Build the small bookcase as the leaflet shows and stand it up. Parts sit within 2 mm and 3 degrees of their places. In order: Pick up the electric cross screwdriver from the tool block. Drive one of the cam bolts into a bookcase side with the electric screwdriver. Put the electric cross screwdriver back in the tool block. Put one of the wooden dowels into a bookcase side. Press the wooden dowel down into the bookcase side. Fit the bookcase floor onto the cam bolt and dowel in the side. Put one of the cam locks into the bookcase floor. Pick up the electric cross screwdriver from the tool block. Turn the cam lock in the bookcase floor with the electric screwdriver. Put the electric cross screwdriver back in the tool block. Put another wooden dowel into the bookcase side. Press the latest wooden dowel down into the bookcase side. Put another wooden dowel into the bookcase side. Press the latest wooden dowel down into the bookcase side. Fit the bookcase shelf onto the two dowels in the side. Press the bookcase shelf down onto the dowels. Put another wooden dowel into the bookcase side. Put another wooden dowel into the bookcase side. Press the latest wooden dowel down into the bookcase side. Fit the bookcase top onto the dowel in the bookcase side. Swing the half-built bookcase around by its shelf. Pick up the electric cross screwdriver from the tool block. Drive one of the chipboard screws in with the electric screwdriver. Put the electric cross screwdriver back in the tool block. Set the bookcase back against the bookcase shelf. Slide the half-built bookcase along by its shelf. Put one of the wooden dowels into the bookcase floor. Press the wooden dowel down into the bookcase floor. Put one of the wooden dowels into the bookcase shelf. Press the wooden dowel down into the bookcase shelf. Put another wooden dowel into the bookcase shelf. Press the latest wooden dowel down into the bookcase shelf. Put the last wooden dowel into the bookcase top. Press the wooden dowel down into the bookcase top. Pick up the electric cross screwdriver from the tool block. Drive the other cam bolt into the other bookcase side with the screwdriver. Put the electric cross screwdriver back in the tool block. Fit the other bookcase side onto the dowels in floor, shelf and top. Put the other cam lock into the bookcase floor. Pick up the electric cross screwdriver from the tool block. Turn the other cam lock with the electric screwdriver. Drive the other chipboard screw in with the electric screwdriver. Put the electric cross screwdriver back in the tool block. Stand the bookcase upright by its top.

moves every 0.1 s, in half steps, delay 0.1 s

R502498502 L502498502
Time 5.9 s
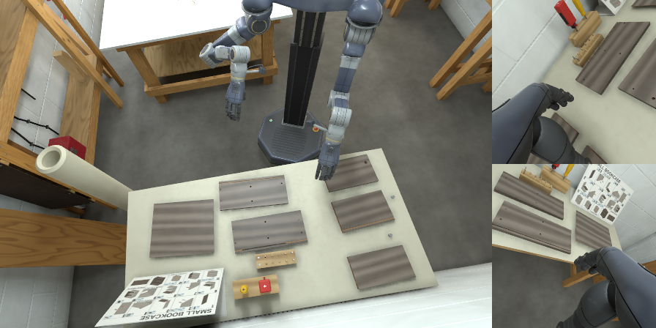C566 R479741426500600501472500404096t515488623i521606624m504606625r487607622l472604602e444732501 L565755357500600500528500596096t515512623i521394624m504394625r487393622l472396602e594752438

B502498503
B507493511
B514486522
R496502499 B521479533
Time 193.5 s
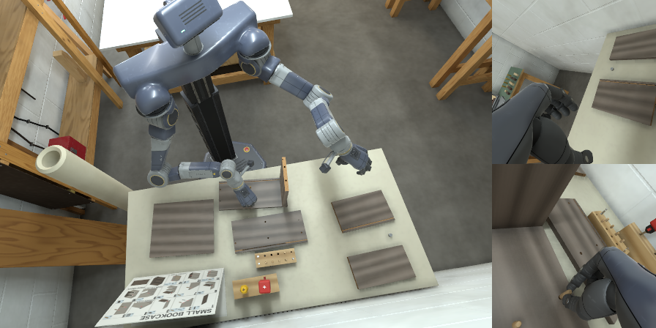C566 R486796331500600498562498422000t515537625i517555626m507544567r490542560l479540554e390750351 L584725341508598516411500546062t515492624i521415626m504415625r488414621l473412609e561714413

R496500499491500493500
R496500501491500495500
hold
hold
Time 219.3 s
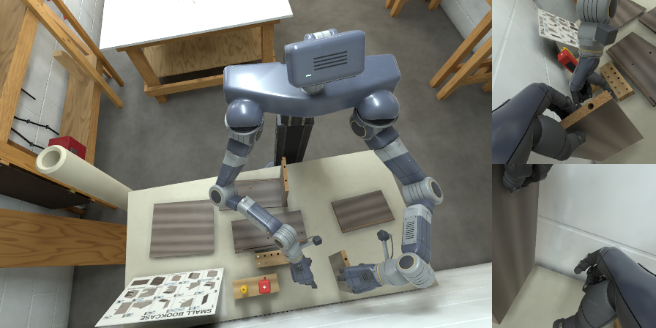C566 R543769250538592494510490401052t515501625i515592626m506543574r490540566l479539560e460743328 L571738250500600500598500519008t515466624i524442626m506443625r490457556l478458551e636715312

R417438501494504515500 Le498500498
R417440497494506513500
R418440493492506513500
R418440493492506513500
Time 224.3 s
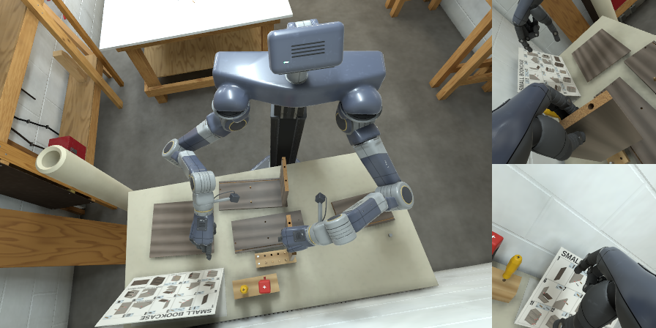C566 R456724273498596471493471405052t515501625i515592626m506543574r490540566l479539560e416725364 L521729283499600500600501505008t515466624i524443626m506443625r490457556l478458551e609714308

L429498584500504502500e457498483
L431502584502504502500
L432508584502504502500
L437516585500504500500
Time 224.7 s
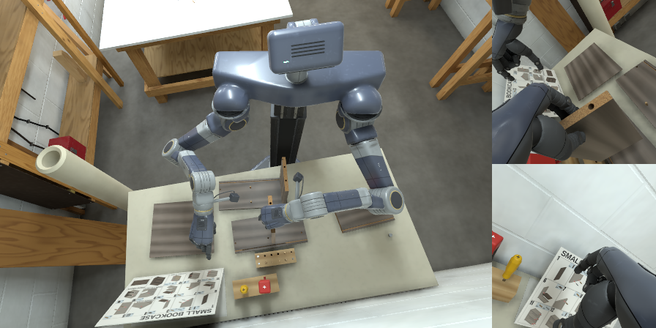C566 R456724274498596471493471405052t515501625i515592626m506543574r490540566l479539560e416725364 L505730301498600501600502503008t515466624i524443626m506443625r490457556l478458551e599714305

L441524587500504500500
L443526588500504502500
L443526586e443508498
L443528586500502502500e437506500
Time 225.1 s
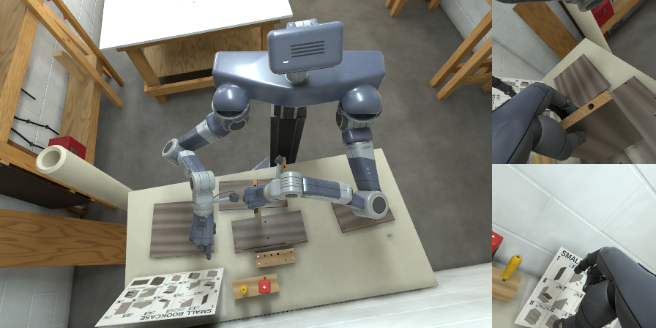C566 R456724274498596471493471405052t515501625i515592626m506543574r490540566l479539560e416725364 L492736320498600501600502500008t515466624i524443626m506443625r490457556l478458551e586716304

L445526584e434506503
L453522571500502502500
L465516553
L484506530
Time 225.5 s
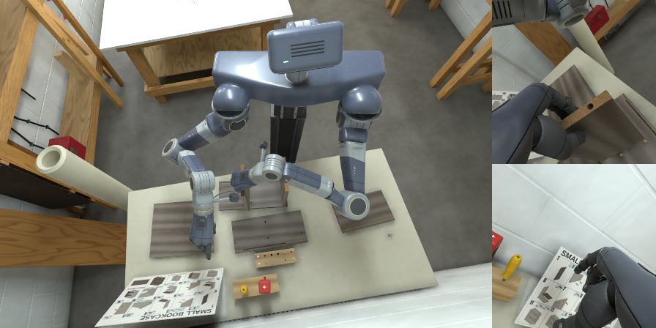C566 R456724274498596471493471405052t515501625i515592626m506543574r490540566l479539560e416725364 L480742337498600501600502498008t515466624i524443626m506443625r490457556l478458551e574718305

hold
L504496501500502500500
hold
hold
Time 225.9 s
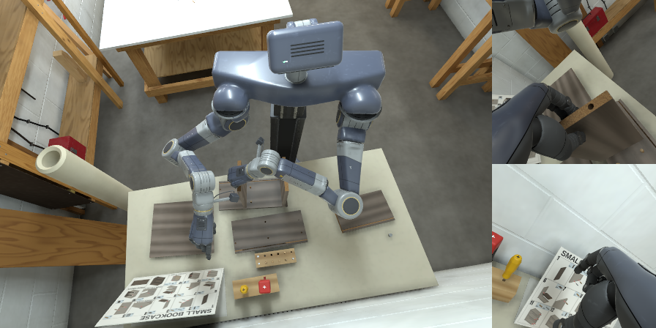C566 R456724274498596471493471405052t515501625i515592626m506543574r490540566l479539560e416725364 L479742339498600501600502497008t515466624i524443626m506443625r490457556l478458551e573718306

L519500504502496502500
L537502505504494503500
L541504505504494501500
L533506502502496502500
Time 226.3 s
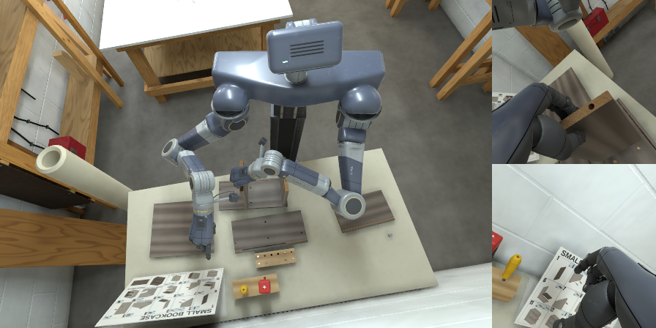C566 R456724274498596471493471405052t515501625i515592626m506543574r490540566l479539560e416725364 L483743339496600503600504500008t515466624i524443626m506443625r490457556l478458551e579721307

L516506502
hold
hold
L502496502
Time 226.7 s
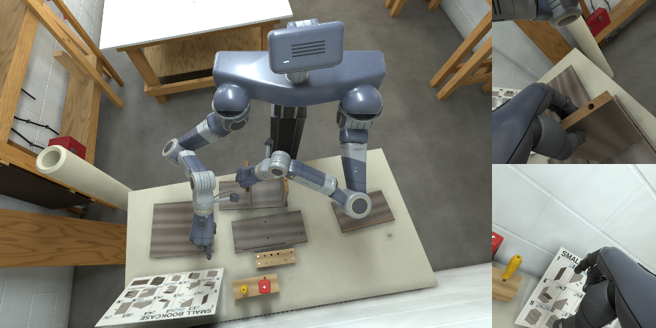C566 R456724274498596471493471405052t515501625i515592626m506543574r490540566l479539560e416725364 L486745339496600504600504502008t515466624i524443626m506443625r490457556l478458551e581723307

hold
L504496501500500498500
L504496501
hold
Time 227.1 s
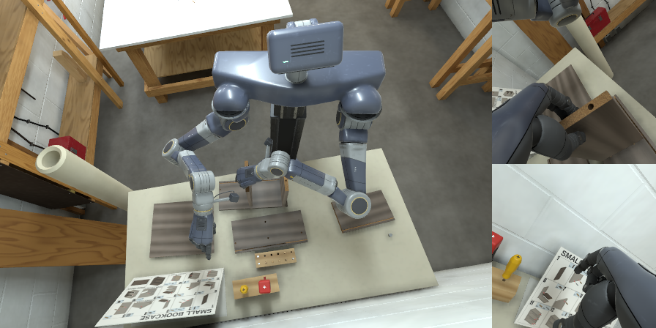C566 R456724274498596471493471405052t515501625i515592626m506543574r490540566l479539560e416725364 L486744339497600504600503502008t515466624i524443626m506443625r490457556l478458551e580722307

hold
hold
L503496504500500502500
hold
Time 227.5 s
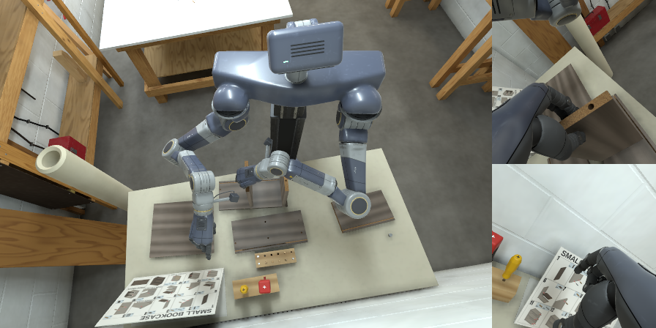C566 R456724274498596471493471405052t515501625i515592626m506543574r490540566l479539560e416725364 L486744339497600504600503502008t515466624i524443626m506443625r490457556l478458551e581722307

hold
L502498502
hold
Li493531482m498524484
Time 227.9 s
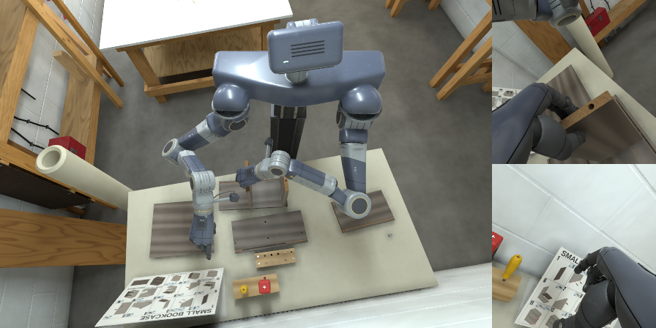C566 R456724274498596471493471405052t515501625i515592626m506543574r490540566l479539560e416725364 L486744339496600504600504502008t515466624i524443626m506443625r490457556l478458551e581722307

hold
L502498502
L502500502498498500500
L502502502
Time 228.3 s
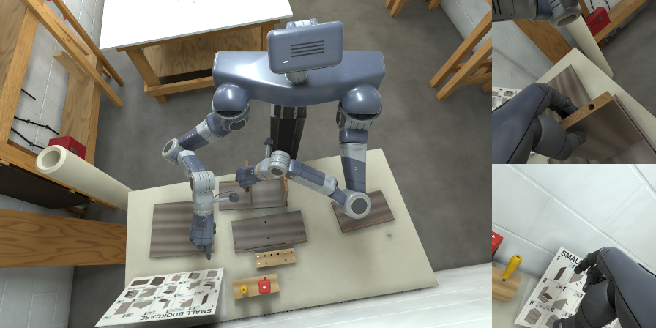C566 R456724274498596471493471405052t515501625i515592626m506543574r490540566l479539560e416725364 L486744339496600504600504502008t515466624i524443625m507443625r490457556l478458551e581723307

L503502504
L502502502
L502504502
L502506502e506500499
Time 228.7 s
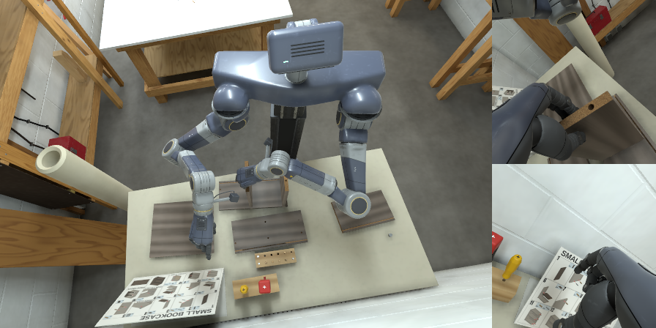C566 R456724274498596471493471405052t515501625i515592626m506543574r490540566l479539560e416725364 L486746339496600503600504502008t515466624i524443625m507443625r490457556l478458551e581723308

L504508503e508500499
L504508501
L502510502
L502510502
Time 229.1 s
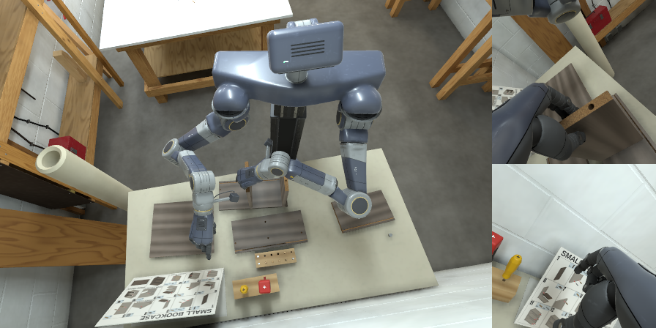C566 R456724274498596471493471405052t515501625i515592626m506543574r490540566l479539560e416725364 L486747339495600503600505503008t516466624i524443625m507443625r490457556l478458551e582723308

hold
hold
L504520501
L504530501
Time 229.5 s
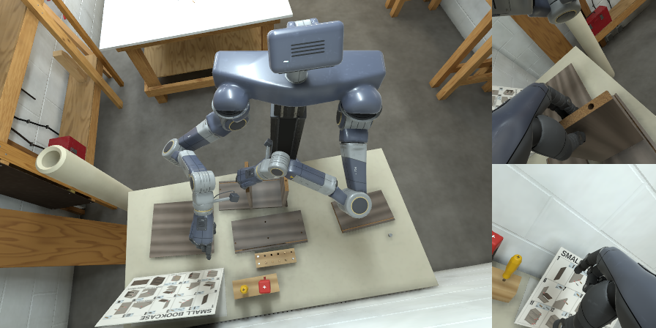C566 R456724274498596471493471405052t515501625i515592626m506543574r490540566l479539560e416725364 L486747339495600503600505502008t516466624i524443625m507443625r490457556l478458551e582724308

L504536503
L504542503t508451468i494527486
L504546501
L504550501
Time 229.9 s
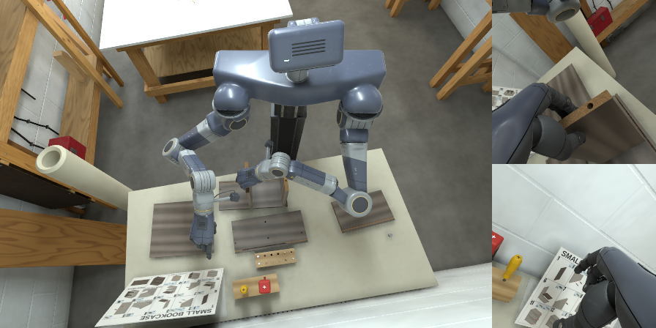C566 R457724274498596471493471405052t515501625i515592626m506543574r490540566l479539560e416725364 L486749339493600502600507502008t516466624i524443625m507443624r490456555l478458551e583725309

L506554503
L506558503
L506558503503500494500
hold
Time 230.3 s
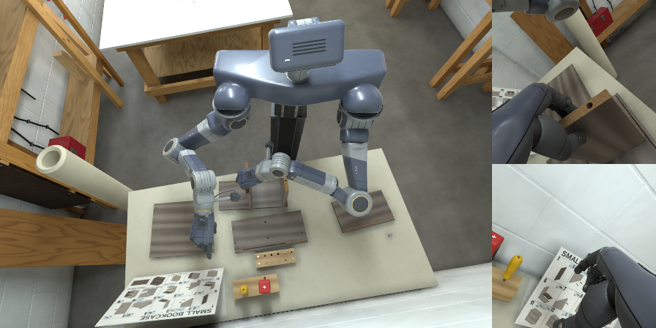C566 R457724274498596471493471405052t515501625i515592626m506543574r490540566l479539560e416725364 L485750339492600501600507502008t516467624i524444625m507444624r490456555l478458551e583726309

L506554503
hold
Lt505459478i495520490m498518490
L506542503t501485495i498507497m499506497
L506528503t500501500i499499500m500499500
L506514503t500502500i499498500m501498500
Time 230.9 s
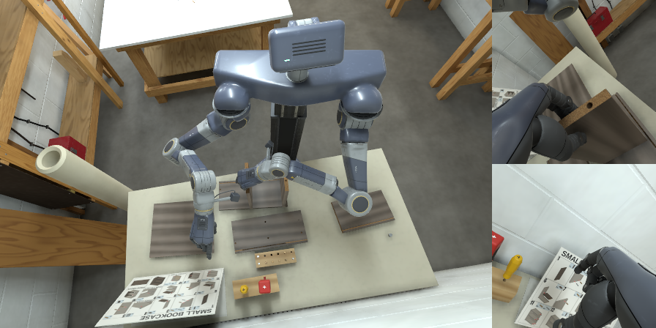C566 R456724274498596471493471405052t515501625i515592626m506543574r490540566l479539560e416725364 L485750339494600501600506502010t516468624i525444625m506444624r490456554l478458551e583726309

L506502503t500502500i500497500m501497500r500500501
L506498503t500503500i500496500m501497500
L504498503t499509500i500488500m500487501r500501504l501502502
L504498503t499507500i499489500l501503503
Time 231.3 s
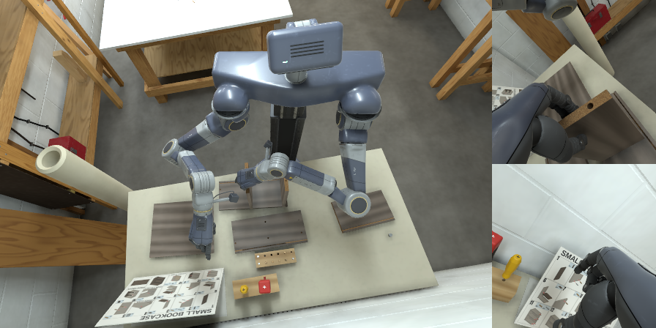C566 R456724274498596471493471405052t515501625i515592626m506543574r490540566l479539560e416725364 L486750339496600502600504502017t516471624i524439625m507439624r490457555l478458551e582725309

L503496504i499493500m499493501r500502507l501502506e503492496
L503488504r500501503
L502476502r500503504
L502464502r500502504l500500502
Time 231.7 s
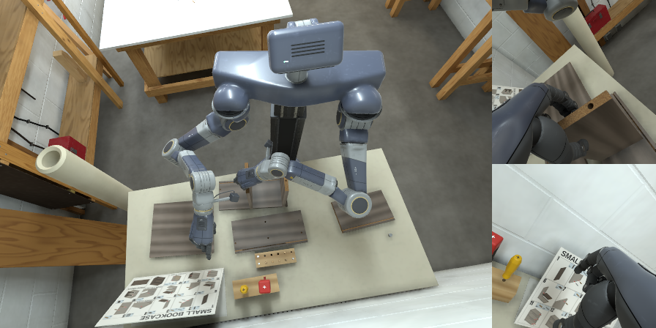C566 R456724274498596471493471405052t515501625i515592626m506543574r490540566l479539560e416725364 L486748339496600503600504502033t515477624i524430625m507430625r490459561l479461557e582723307

L502454502t500499500l500500502
L502444502
L503436504m500499500r500499501
L503442504r500499501
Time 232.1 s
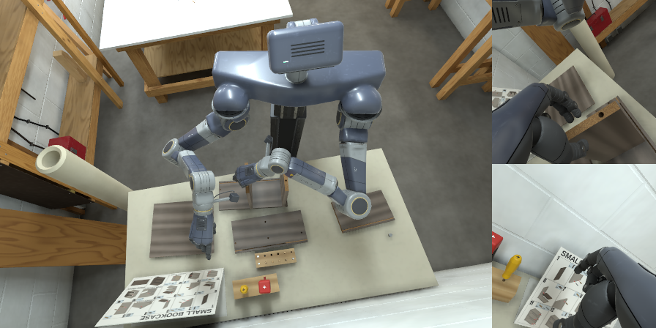C566 R456724274498596471493471405052t515501625i515592626m506543574r490540566l479539560e416725364 L486737339496600503600504502032t515477624i524430625m507430625r490461565l479461559e578717305

L502456502
L502478502
hold
L502500502
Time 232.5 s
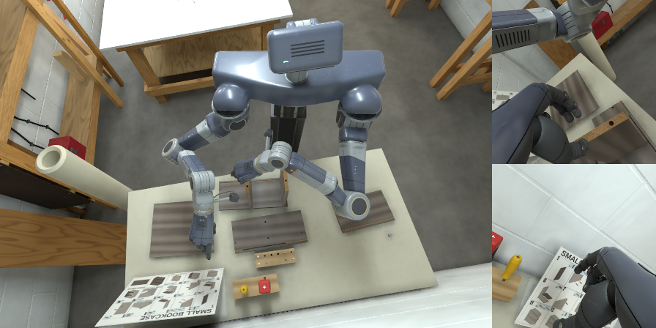C566 R456724274498596471493471405052t515501625i515592626m506543574r490540566l479539560e416725364 L486729339496600503600504502032t515477624i524430625m507429625r490460566l479461559e576713303

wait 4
L502502502
hold
hold
hold
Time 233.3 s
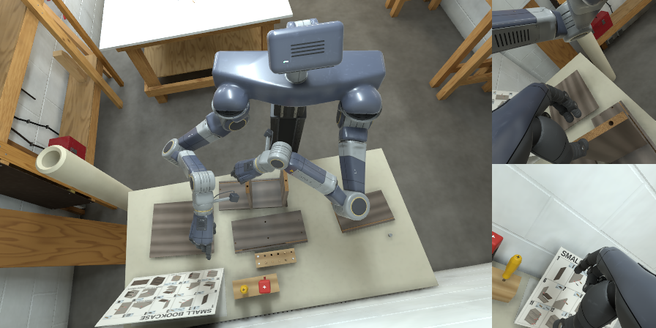C566 R456724274498596471493471405052t515501625i515592626m506543574r490540566l479539560e416725364 L486729339496600503600504502032t515477624i524430625m507429625r490460566l479461559e576714303

B495500500
B483502501
B470505501
B465506501
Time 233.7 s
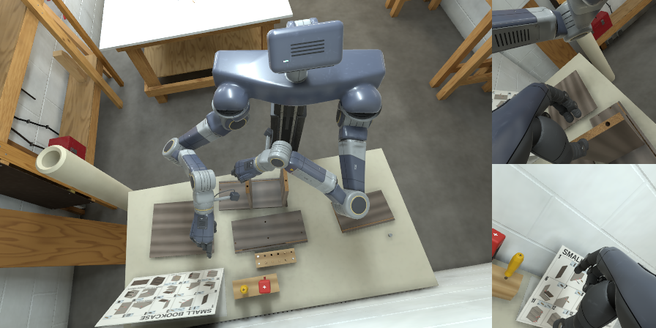C566 R457725279498596472493472404052t515501625i515592626m506543574r490540566l479539560e418725371 L487730344496600504600504503032t515477624i524430625m507429625r490460566l479461559e577714310

B470505501
B484503501
hold
hold
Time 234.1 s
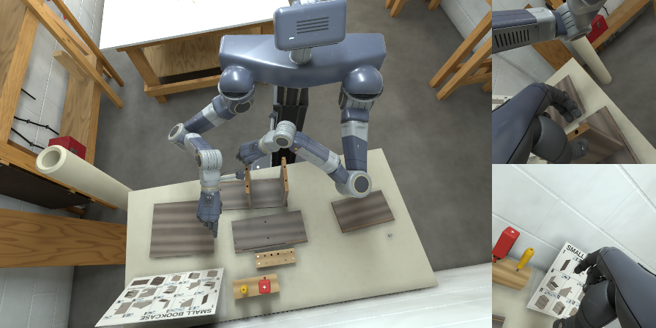C566 R461723290498595470493470405052t515501625i515592626m506543574r490540566l479539560e420725379 L491729356495600502600504503032t515477624i524430625m507429625r490460566l479461559e580714319

hold
hold
hold
hold
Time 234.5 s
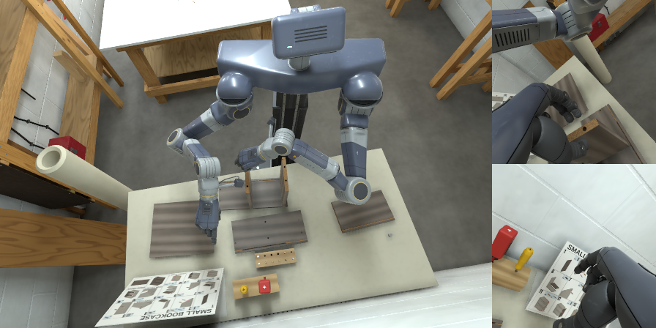C566 R460724287498596471493471405052t515501625i515592626m506543574r490540566l479539560e420725378 L490730353496600503600504503032t515477624i524430625m507429625r490460566l479461559e580714318

hold
hold
hold
R509502507503490504500t500501500i500498500 L506518499497500496500
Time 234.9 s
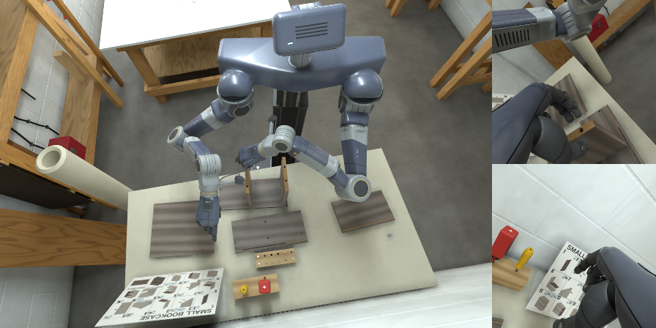C566 R460724287498596471493471405052t515501625i515592626m506543574r490540566l479539560e420725378 L490730353496600503600504503032t515477624i524430625m507429625r490460566l479461559e580714318

R516502516507480505500t500510500i500489500 L510532503493498491500t500495499i500502499m500503499r500500499
R521504519509474507500 L508524503t499500500i501500500m500501500r499500500
R523506519509468509500t500510500i500490500 Lt500494499i500503500m500503499r500500499l500500499
R523508519511466509500t500509500i500489500 Lt501488497i499506499m499506498r500500497l501500497
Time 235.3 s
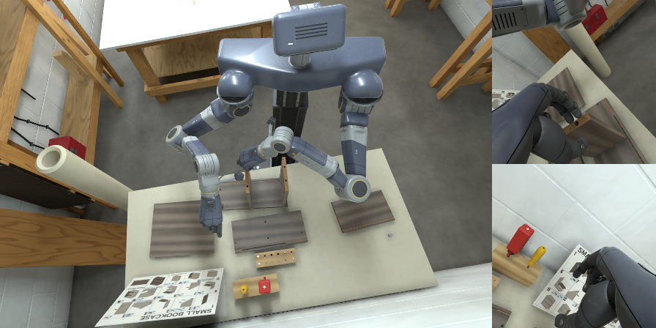C566 R464725291498597477513477404037t515511625i515581626m506543574r490540566l479539560e419723379 L491734353500600500600500503028t515474624i524431625m507431625r490460566l479461559e580715318

R523508519511466509500t500509500i500488500 Lt500501500i499500500m500500501r500500501l500500501
R523508521509466507500t500509500i500494500 Lt500505501i500498500m500498501l500500501
R522506525509466507500t500501500i500497500e492486503 Li501496501r500500502
R522506525509466507500t500503499i501492499m500500499r500500499l500500499e492486501
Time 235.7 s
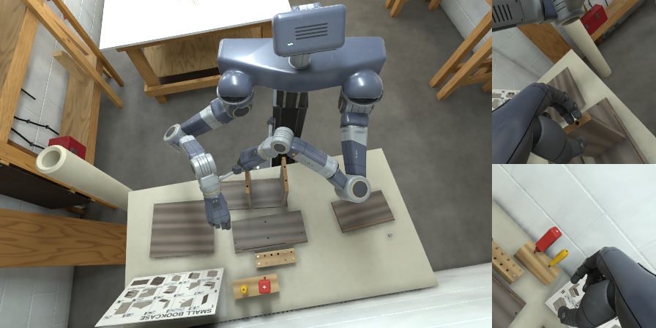C566 R468727296497599484539486409023t515520625i515572626m506543574r490540566l479539560e417720379 L491734353500600500600500504028t515474624i523431625m506431625r490460566l478461559e580715318

R521506523507464507500t500503500i500498500m500501500r499500500l500499500e496490497
R521506523507464505500t500504499i500497499m500501500l501500500
R520506526507464505500t500508499i500495499m500500498r500500499l500500499 L502500502
R520506528505464505500t500502500i500501500m500500501r500500501l500501500
